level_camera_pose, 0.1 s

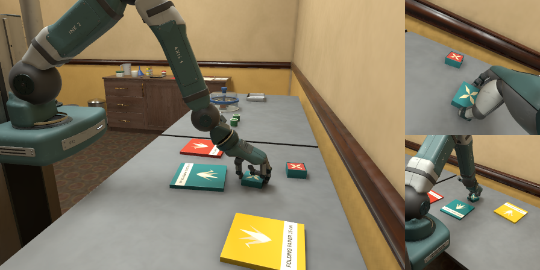R 148 377 752, 15 94 30, 92 -2 -40, 37, tips 15 10 124, 16 82 126, 6 44 72. Camera 1175, 0 31 95, 100 0 0
R537594438515594530592498460037t500500500i500500500m500500500

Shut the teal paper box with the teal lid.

R537590438516594531591498458035t500502500i500499500m500500501
